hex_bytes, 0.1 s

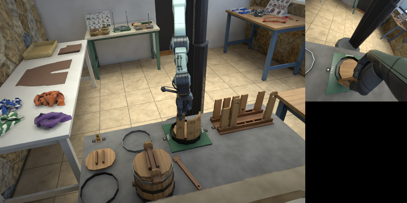R 103 738 939, -9 96 -26, 31 27 91, 4, tips 16 24 149, 26 46 129, 7 48 129, -13 48 80. Base. Camera 935, -4 56 83, 100 8 0

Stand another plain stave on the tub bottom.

7D980F81C7D67F3820FFF800800800800800800800800800800800800800800800
